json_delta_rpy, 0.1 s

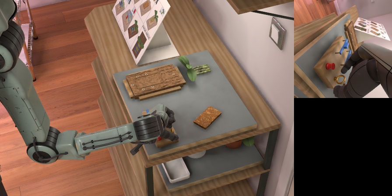R 516 -176 72, 57 -20 -80, 33 94 0, 22, tips 19 28 149, 20 84 150, 8 52 90, -14 48 80. Base. Camera -204 -1039 1372, 41 57 -71, 79 -62 -4

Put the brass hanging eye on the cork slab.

{"arm": {"grip": 0.16, "thumb": {"thumb_x": -0.4, "thumb_y": 3.1, "thumb_z": 0.2}, "index": {"index_x": 0.1, "index_y": -2.6, "index_z": 0.0}}}
